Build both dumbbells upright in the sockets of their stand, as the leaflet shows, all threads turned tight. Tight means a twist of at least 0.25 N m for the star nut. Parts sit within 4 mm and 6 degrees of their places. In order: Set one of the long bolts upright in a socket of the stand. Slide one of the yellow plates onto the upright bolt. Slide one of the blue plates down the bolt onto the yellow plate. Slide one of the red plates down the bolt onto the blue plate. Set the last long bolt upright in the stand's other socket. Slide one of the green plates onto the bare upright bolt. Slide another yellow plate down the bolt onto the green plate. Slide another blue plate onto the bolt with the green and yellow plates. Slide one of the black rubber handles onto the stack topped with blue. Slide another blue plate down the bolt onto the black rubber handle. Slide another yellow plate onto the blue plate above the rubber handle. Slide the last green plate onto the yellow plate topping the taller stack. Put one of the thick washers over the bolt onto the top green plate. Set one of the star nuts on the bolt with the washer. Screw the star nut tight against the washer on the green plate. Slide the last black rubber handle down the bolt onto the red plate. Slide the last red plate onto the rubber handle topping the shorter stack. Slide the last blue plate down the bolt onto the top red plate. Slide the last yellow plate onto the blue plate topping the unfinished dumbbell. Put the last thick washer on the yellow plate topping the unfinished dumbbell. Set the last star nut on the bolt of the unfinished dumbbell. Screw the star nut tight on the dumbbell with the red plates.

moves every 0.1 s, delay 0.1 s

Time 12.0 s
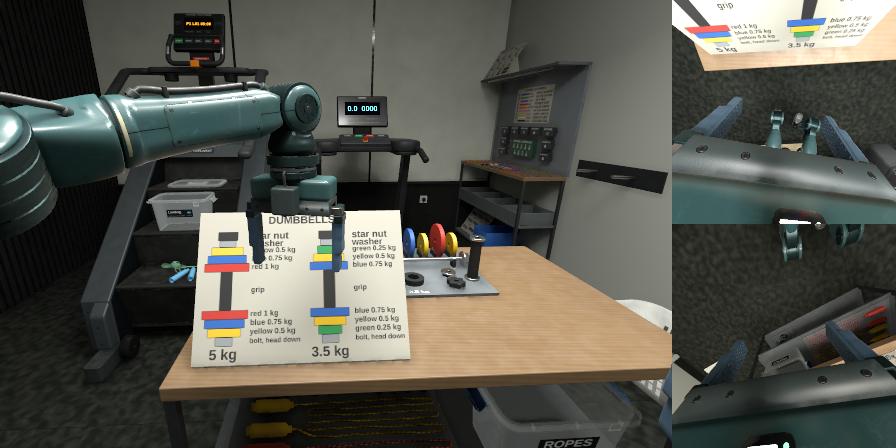C517 R573551292500600501403500523110e622511237 L484550365500600500598500478110e434508311 E513517

hold
R500499500 L500499500
R500495500e500495500 L500495500e500495500
R500490500e500490500 L500490500e500489500
R500485500e500484500 L500485500e500484500
R500481500e500481500 L500481500e500481500
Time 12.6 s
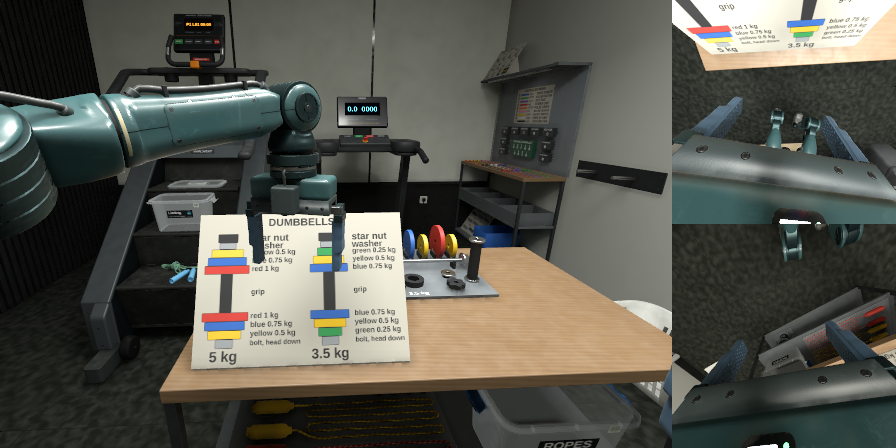C517 R573551292500600501403500523110e622511237 L484550365500600500598500478110e434508311 E513517

R500476500e500478500 L500476500e501479500
R500473500e499477500 L500473500e502477500
R500475500e499477500 L500475500e501478500
R500478500e500478500 L500478500e500478500
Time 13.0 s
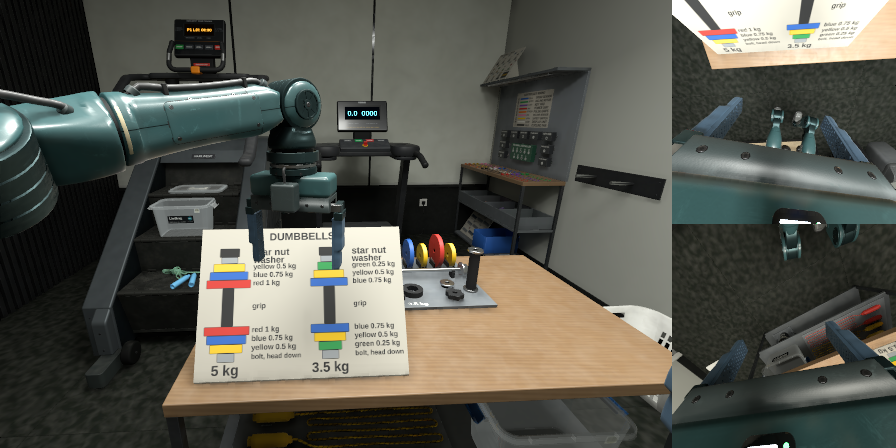C517 R573550292500600501403500523110e622510237 L484549365500600500598500478110e434507311 E513517

R500478500e500478500 L500479500e500478500
R500478500e500478500 L500478500e500478500
R500479500e500479500 L500478500e500478500
R500479500e500479500 L500479500e500479500
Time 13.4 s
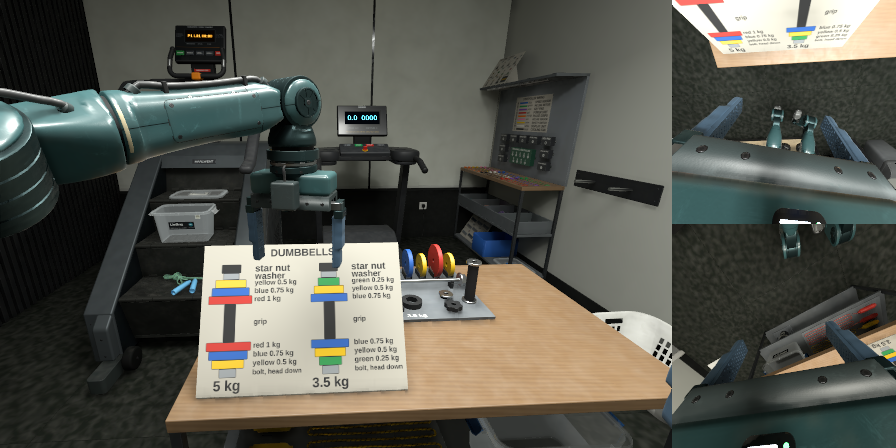C517 R573549292500600501403500523110e622510237 L484548365500600500598500478110e434507310 E513517

R500479500e500479500 L500480500e500479500
R500478500e500479500 L500478500e500479500
R500479500e500479500 L500479500e500479500
R500481500e500479500 L500480500e499479500
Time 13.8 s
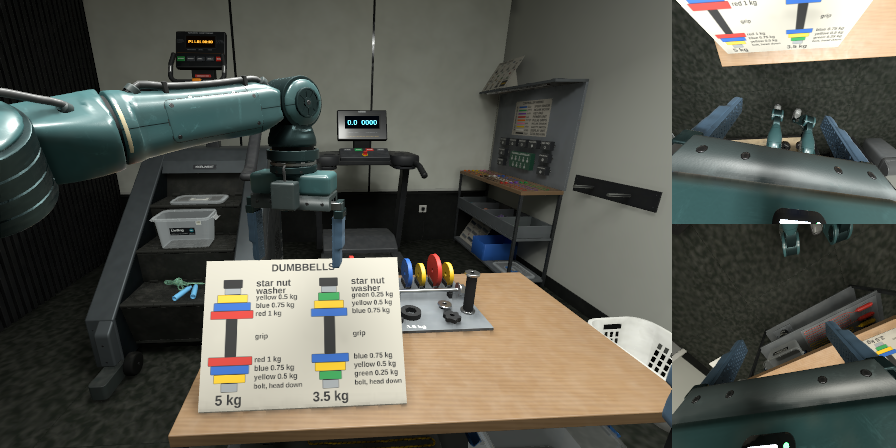C517 R573549292500600501403500523110e622510237 L484548365500600500598500478110e434507310 E513517

R500480500e500479500 L500480500e499479500
R500478500e500479500 L500478500e500479500
R500479500e500479500 L500479500e500479500
R500478500e500478500 L500478500e500478500
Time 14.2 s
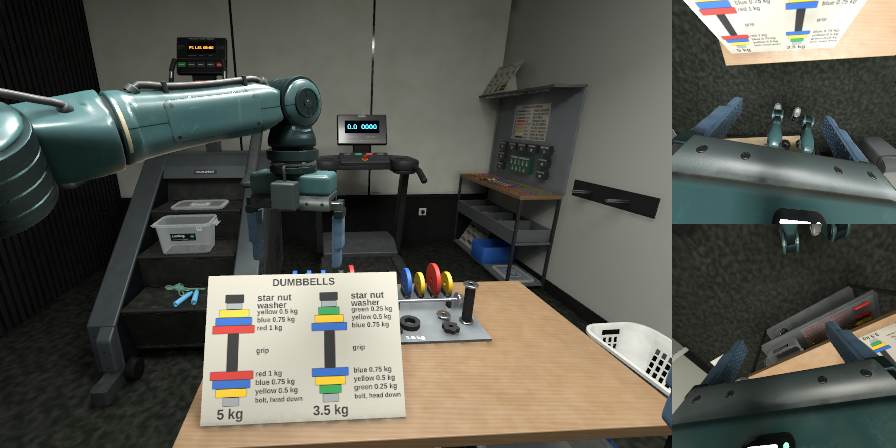C517 R573549292500600501403500523110e622510237 L484548365500600500598500478110e434507310 E513517

R500479500e500478500 L500479500e500478500
R500478500e500479500 L500479500e500479500
R500479500e500479500 L500479500e500479500
R500479500e500479500 L500479500e500479500
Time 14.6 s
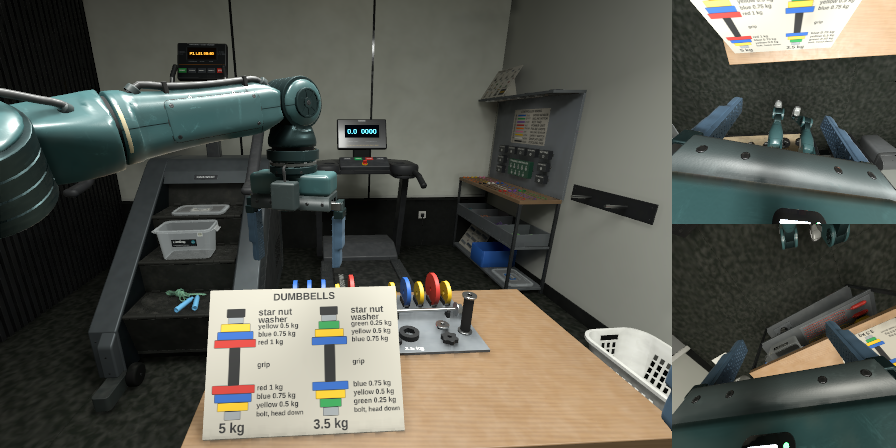C517 R573549292500600501403500523110e622510237 L484549365500600500598500478110e434507310 E513517

R500480500e500479500 L500479500e500479500
R500480500e500479500 L500480500e499479500
R500483500e501480500 L500483500e498479501
R500488500e501483500 L500488500e498483501
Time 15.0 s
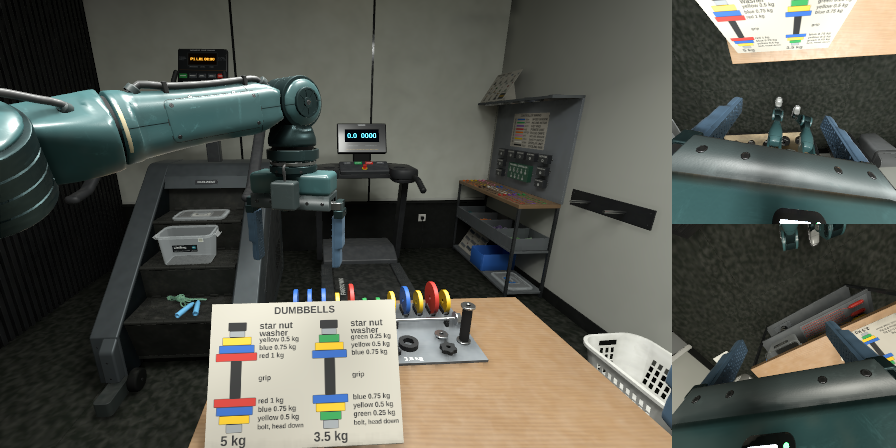C517 R573550292500600501403500523110e622510237 L484549365500600500598500478110e434507310 E513517

R500493500e501490500 L500493500e499490500
hold
hold
hold
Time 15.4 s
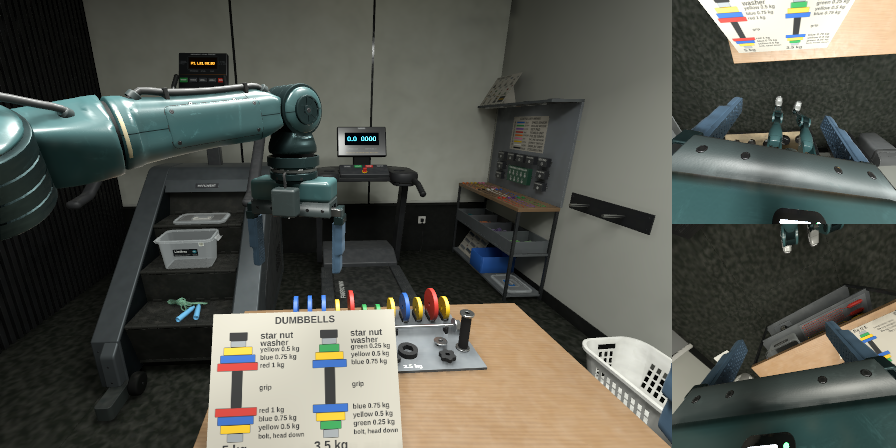C517 R573552292500600501403500523110e622511237 L484551365500600500598500478110e433508311 E513517

R500500502500501500500
R501503508501506502500
R503508517502513504500
R506513527504520507500
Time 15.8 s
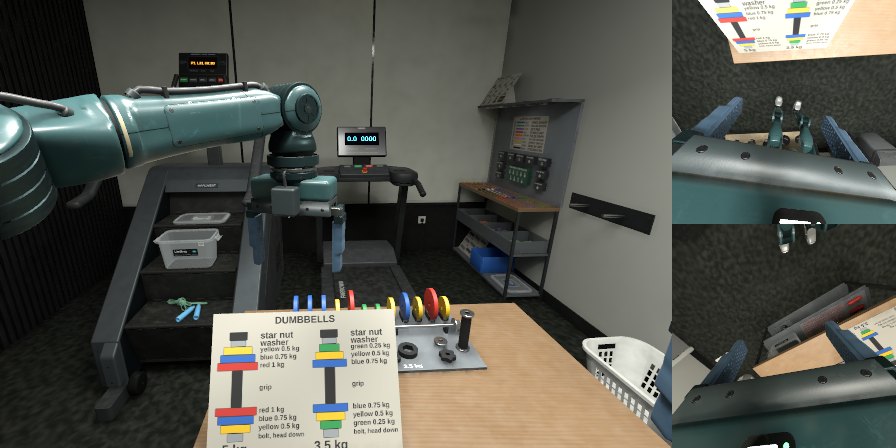C517 R573552294498600502404498528110e623511237 L484550365500600500598500478110e434508311 E513517

R509519536505527508500
R514525543505534510500
R521532549505540511500
R529538553505545512500
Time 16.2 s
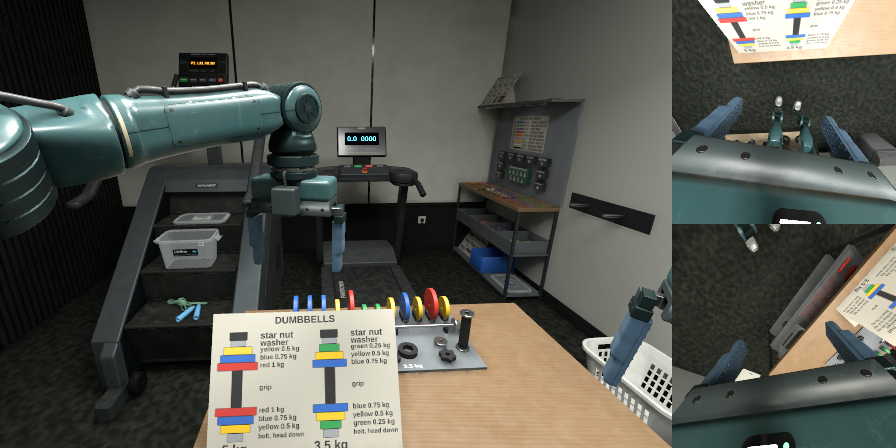C517 R578561310488599511425484564110e624515240 L484550365500600500598500478110e434508311 E513517

R538545554506548511500
R547552551506550510500
R555558545506551510500
R561561536506550509500e507529505
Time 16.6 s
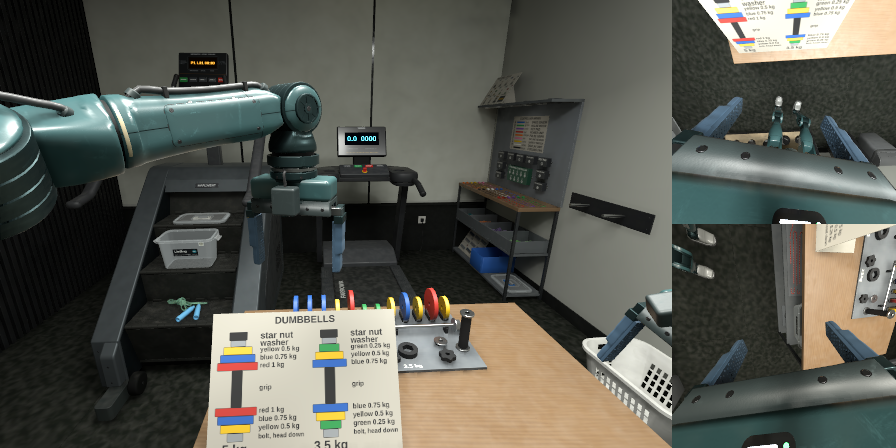C517 R594580332485595527487471595110e626524245 L484550365500600500598500478110e434508311 E513517

R564562526506548507500e506528504
R565560517507544505500e505526503
R562556509507539504500
R557551501507534503500
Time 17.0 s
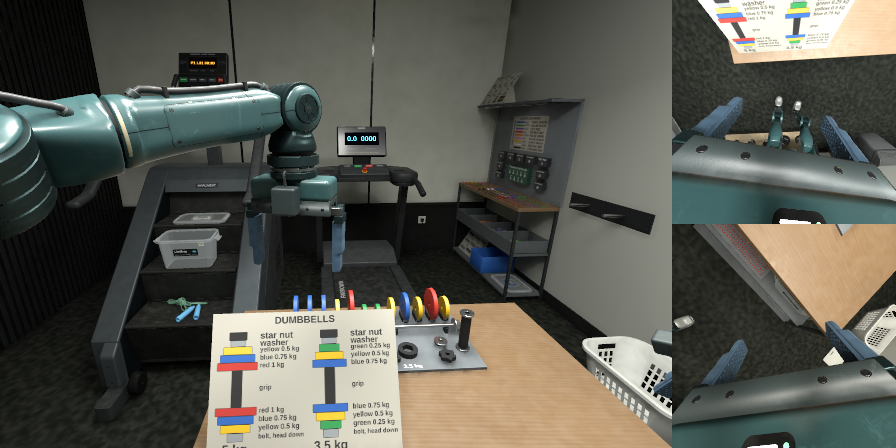C517 R620606343498591541550465579110e628535247 L484550365500600500598500478110e433508311 E513517

R550543496507528502500
R541535493506522501500
R532526492505517501500
R521517494503511500500
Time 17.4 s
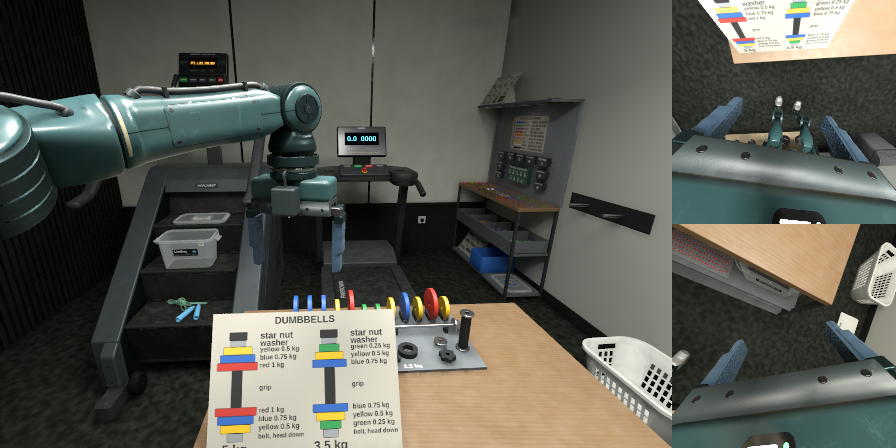C517 R640623341511588547577463552110e629543247 L484550365500600500598500478110e433508311 E513517

R511509497501506500500
hold
hold
hold
L500500500 B500499501
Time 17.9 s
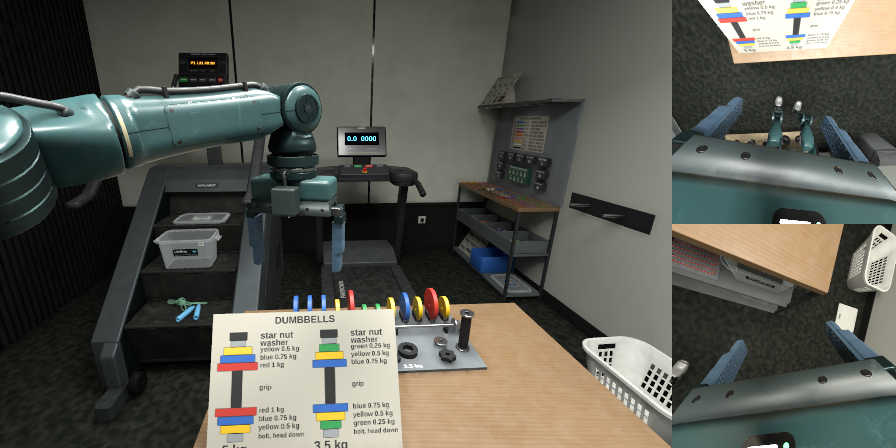C517 R644626340515587547581462545110e629545247 L484550365500600500598500478110e434508311 E513517

R500500500 B503497506
B506494515
B510491525
B514487534
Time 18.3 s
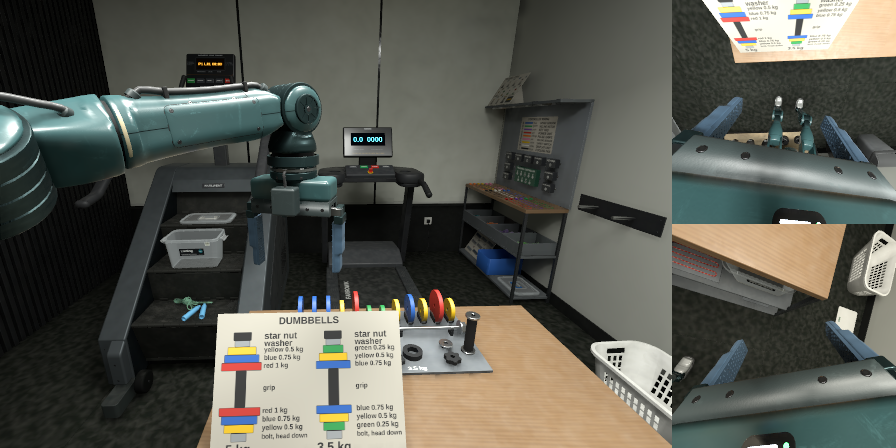C517 R644626340515587547581462545110e629545246 L484550365500600500598500478110e434508311 E513517

B517483542
B521480550
B524478558
B527476565
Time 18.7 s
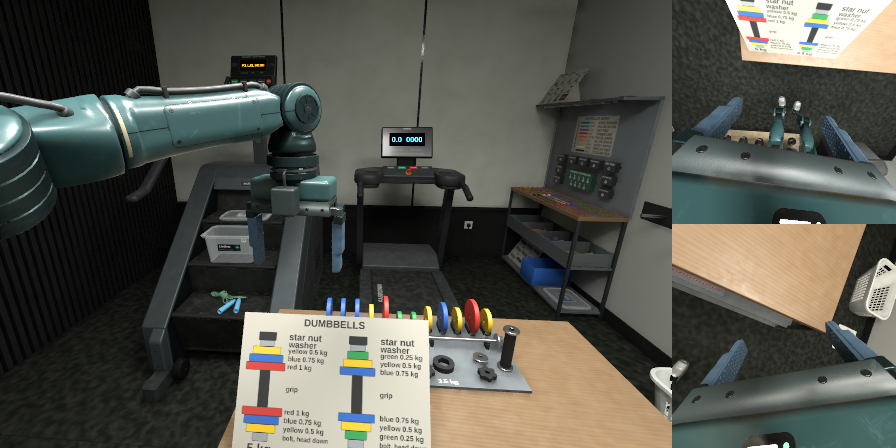C517 R644626340515587547581462545110e628545244 L484550365500600501598500478110e434508311 E513517

B529474570
B531472575
B533470579
B534469582
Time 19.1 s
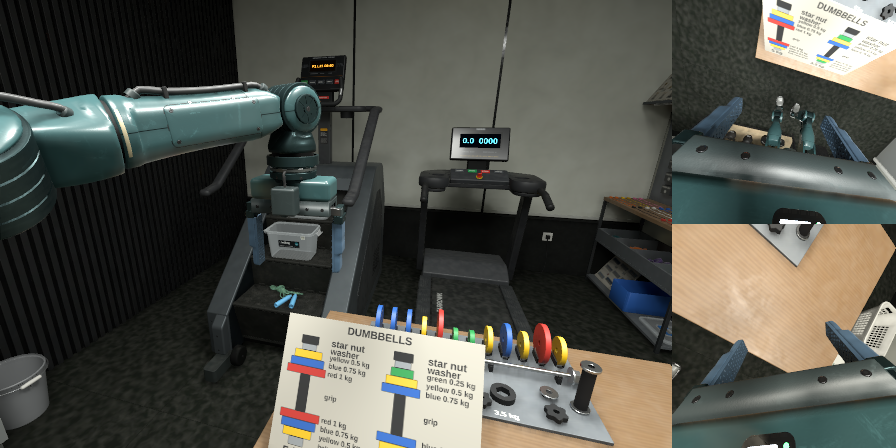C517 R644626340515587547581462545110e628545242 L484550365501600500598500478110e434508312 E513517

B535468584
B536468585
B536468585
B536469584
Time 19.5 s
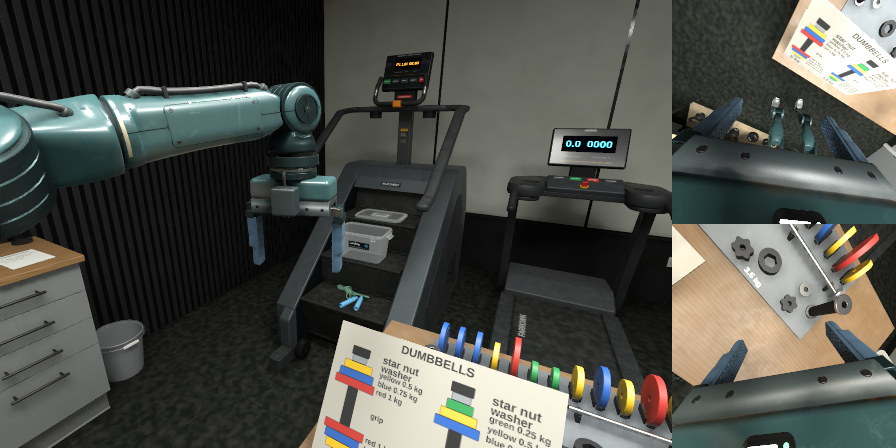C517 R644626340515587547581462545110e628545242 L484550365501600500598500478110e434508311 E513517

B535470583
B533471579
B531472575
B529473570
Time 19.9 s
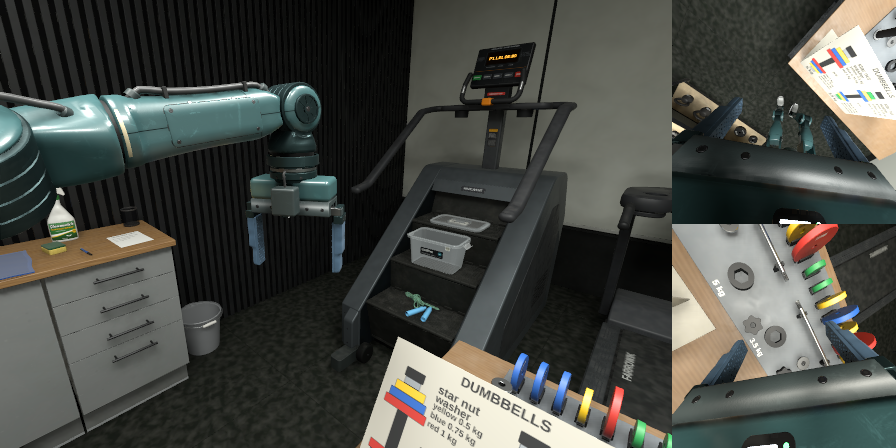C517 R644626340515587547581462545110e628545242 L484550365501600500598500478110e434508311 E513517

B527475564
B524478557
B520481550
B517484543
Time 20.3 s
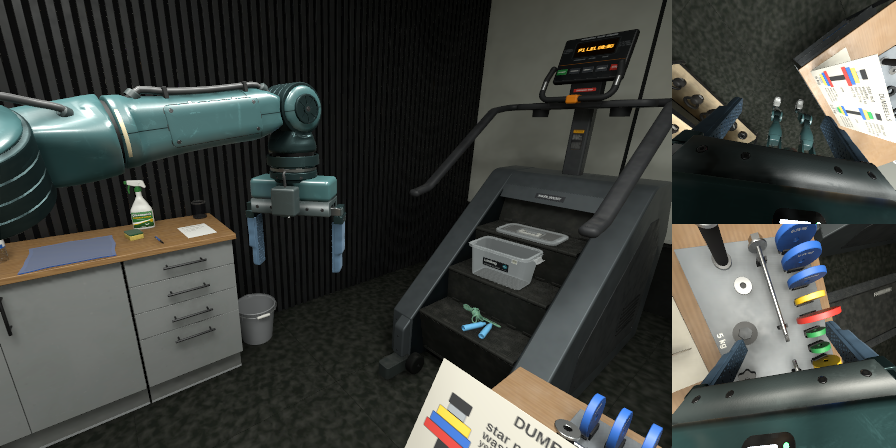C517 R644626340515587547581462545110e628545244 L484550365500600500598500478110e434508311 E513517

B513487534
B510490525
B506494515
B503497507
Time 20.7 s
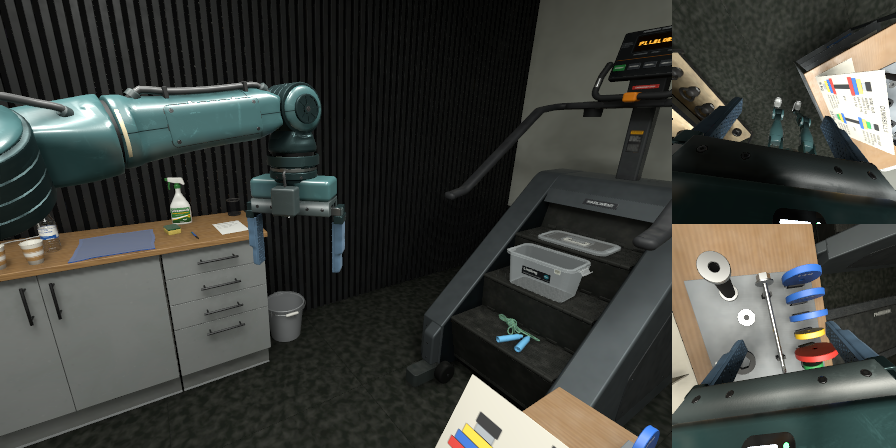C517 R644626340515587547581462545110e629545246 L484550365500600500598500478110e433508311 E513517

hold
hold
hold
hold
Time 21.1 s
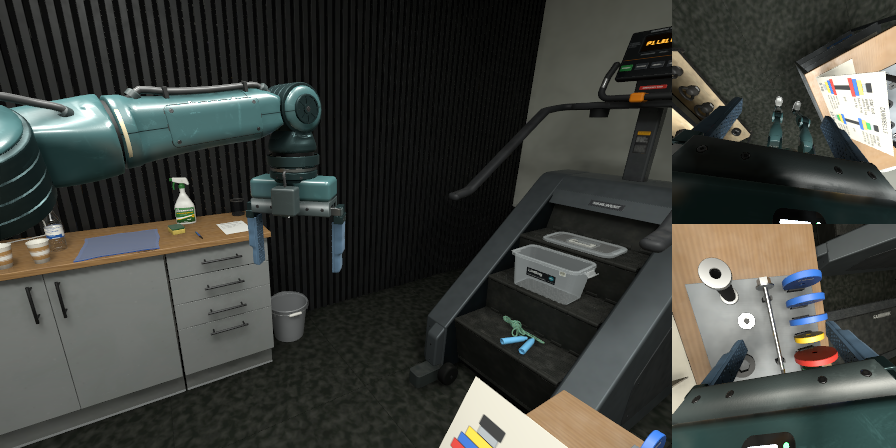C517 R644626340515587547581462545110e629545247 L484550365500600500598500478110e433508311 E513517

E498501
E484506
E457515
E422527
E389538
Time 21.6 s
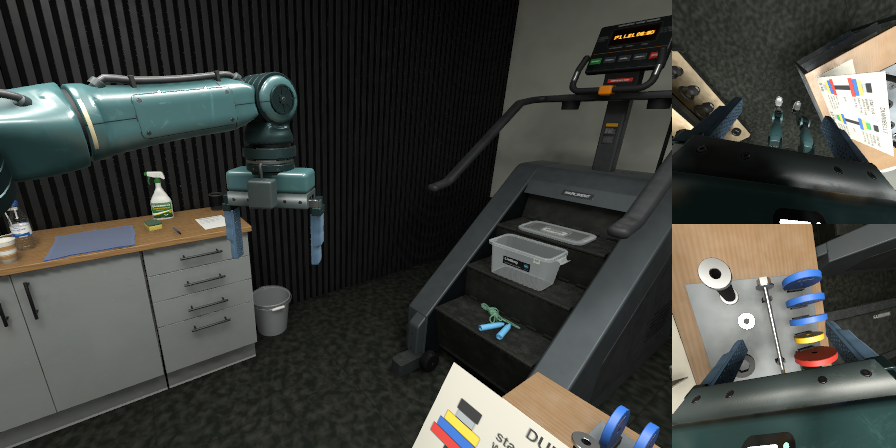C518 R633626353510587548576462552110e627544259 L472550363500600500599500487110e426507304 E508519

E366547
E354551
E356551
E372545
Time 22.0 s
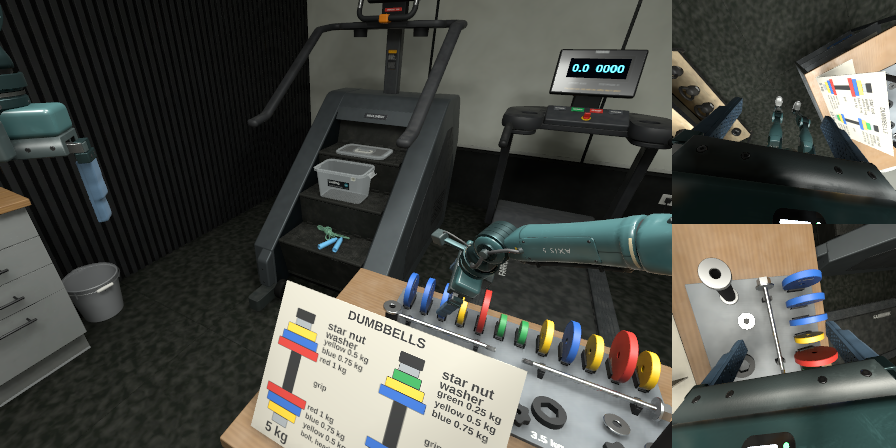C529 R548621405484587546538462584110e592540322 L405545329500600501591500541110e397503255 E476530

E399535
E436522
hold
hold
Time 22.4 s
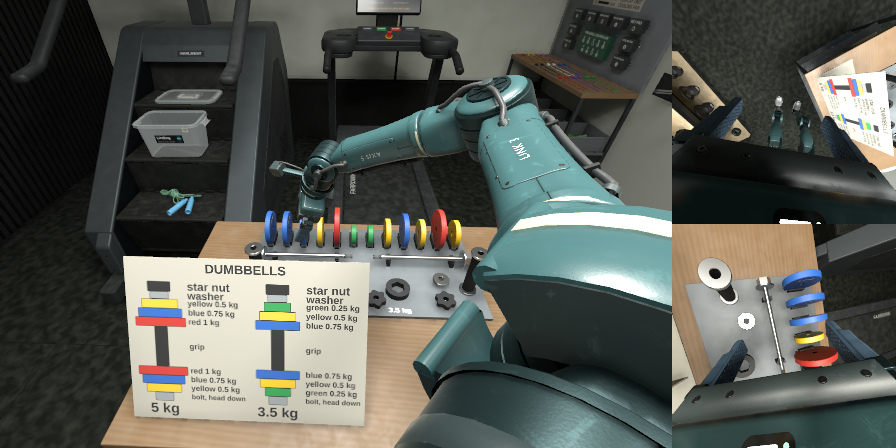C538 R473618411466587536501462593110e547537352 L373542284500600501567500574110e395500213 E453538

hold
hold
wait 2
R499506500500500500460
R497514500500500500460e497511501
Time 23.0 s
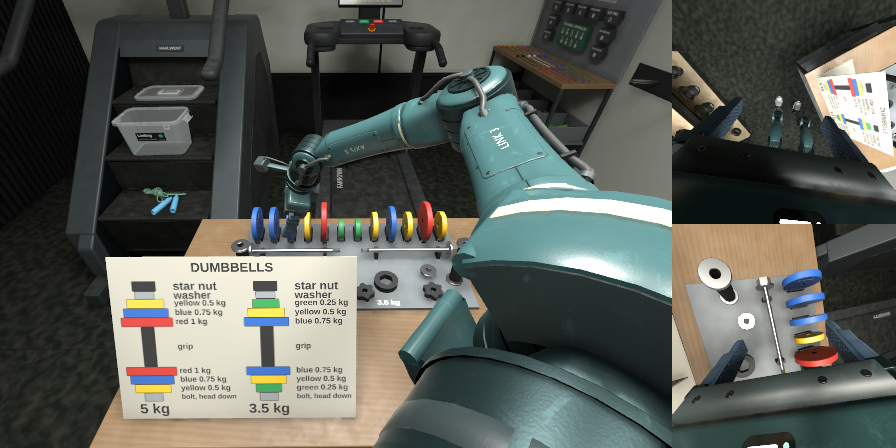C538 R468618410465587535498462592110e544537353 L372542281500600501565500576110e396500210 E451539

R498526499500501501460
R500535498500501501460
R501540498500500501460e492525500
R501539500500500501460e491525499
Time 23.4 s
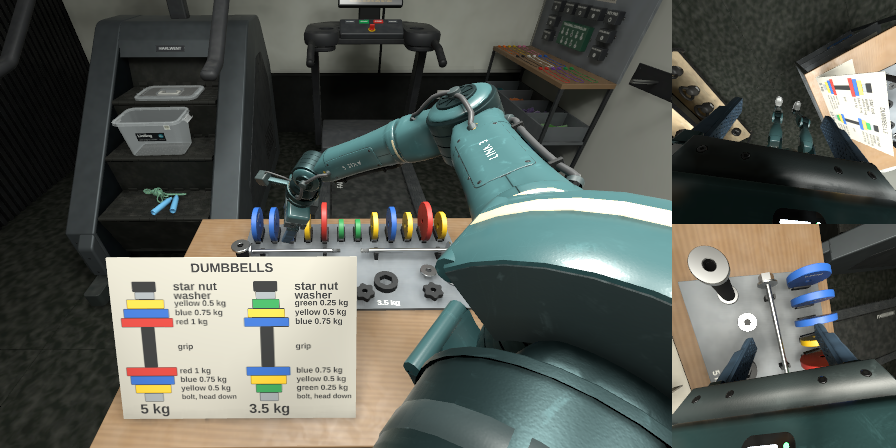C538 R467628410465587535499462593077e541543354 L372542281500600501565500576110e395500210 E451539

R501531501500501501462
R499520502
R499510501
hold
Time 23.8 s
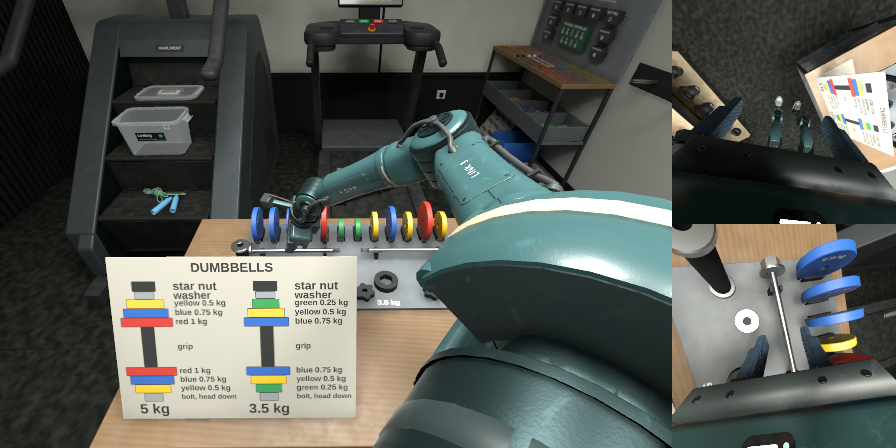C538 R467641410464587535500463593041e537551353 L372542281500600501565500576110e396500210 E451539

R500500500
hold
R500501500
R498505502
R495511504
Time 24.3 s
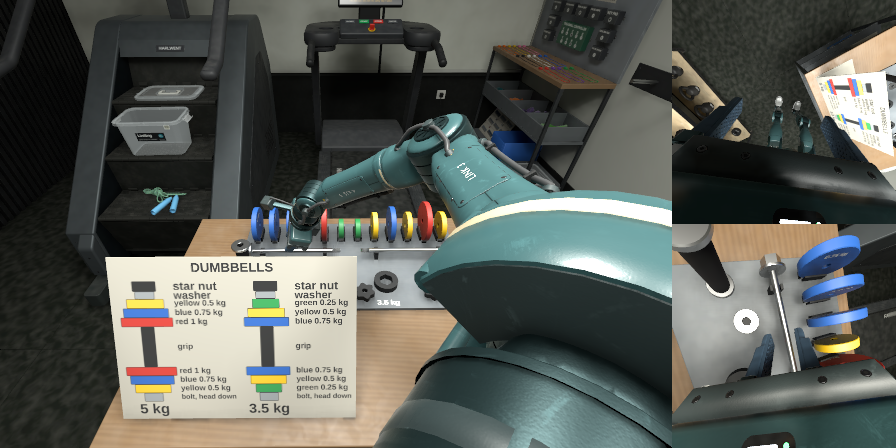C538 R468642410464586535500462593030e536552353 L372542281500600501565500576110e396500210 E451539

R493517507
R492520509
R491521510501500500500
R492520509
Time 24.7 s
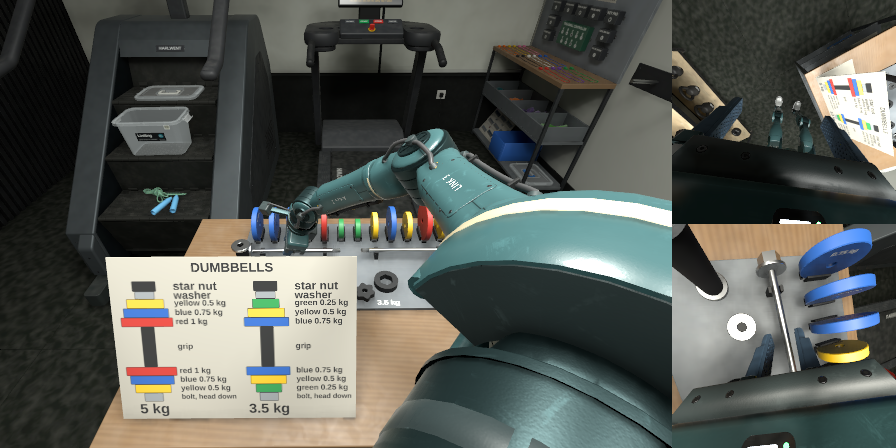C538 R465649412464587535500463593030e531558352 L372542281500600501565500576110e396500210 E451539

R493517508
R495513506
R497507503
hold
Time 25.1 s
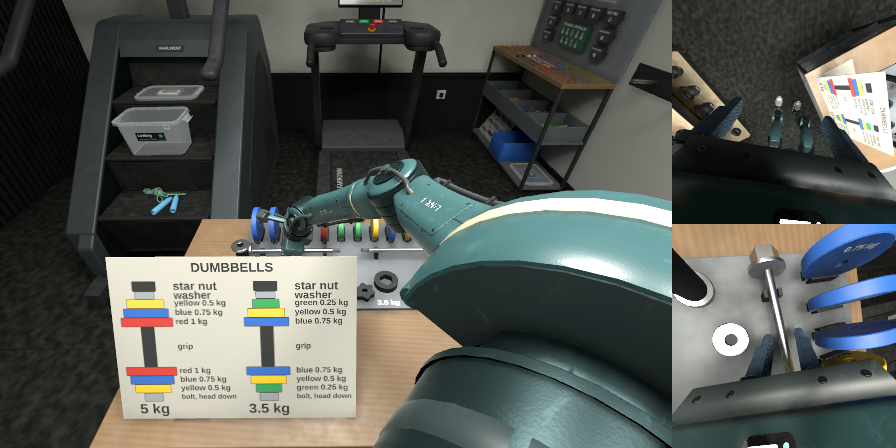C538 R462656416464586535500462593030e523567349 L372542281500600501565500576110e396500210 E451539

hold
hold
R500500501500500500470
hold
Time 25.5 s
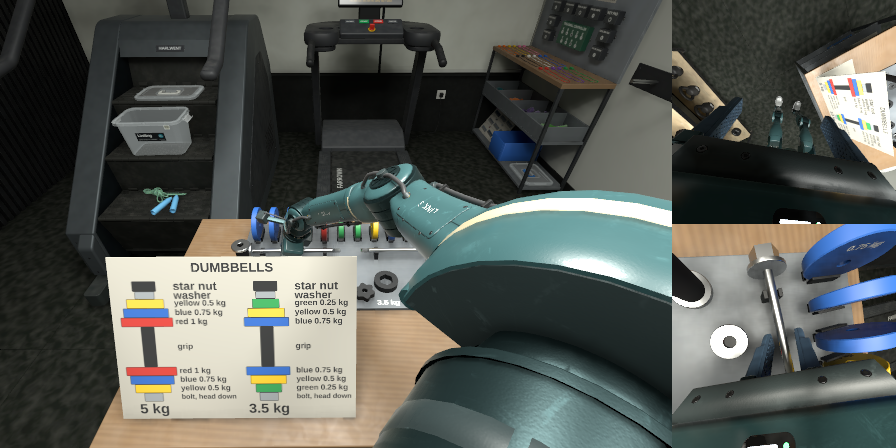C538 R462657416464586536501462593030e522567349 L372542281500600501565500576110e396500210 E451539

hold
hold
hold
hold
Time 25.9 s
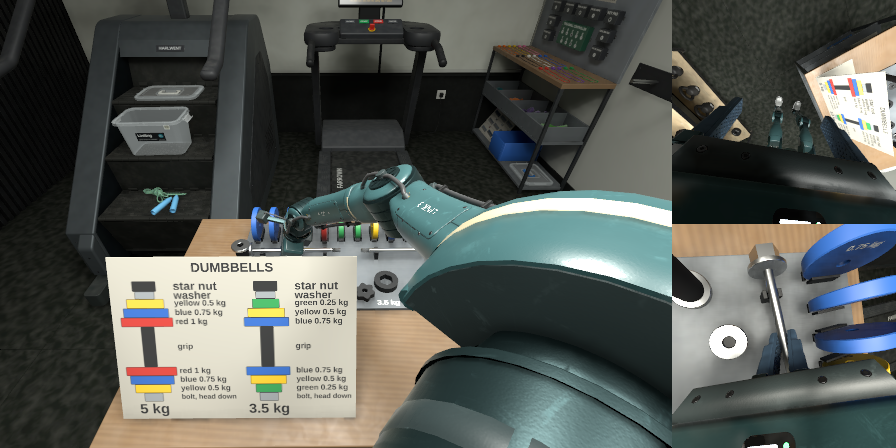C538 R462657416464586536500462593011e522568349 L372542281500600501565500576110e396500210 E451539

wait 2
R500495500
R500488499
R500476499498502501500
R501467496494507502500
R503464492489513503500
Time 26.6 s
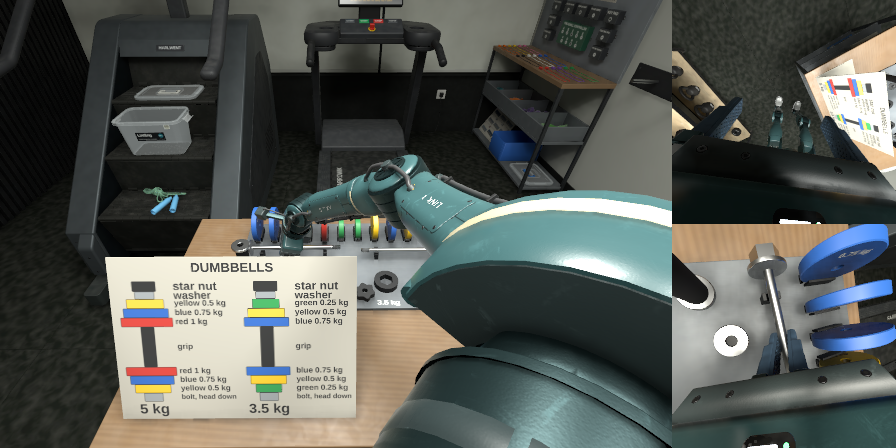C538 R462652415465587535501463593011e525563350 L372542280500600500565500576110e396500210 E451539

R504468488484519503500
R504474487480523504500
R504479487479524505500
R505482487479524505500
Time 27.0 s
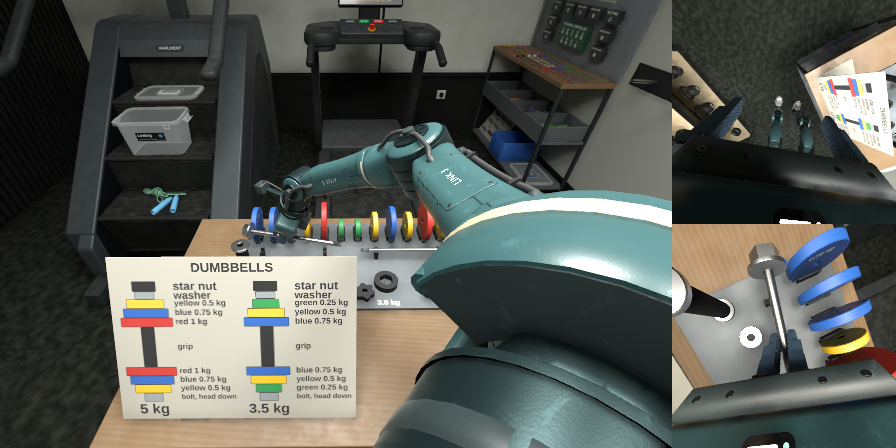C538 R463639411469592524526484595011e530554353 L372542281500600501565500576110e396500210 E451539

R507484487479524504500
R508486488479524504500
R508488489479524504500
R508489490479524504500
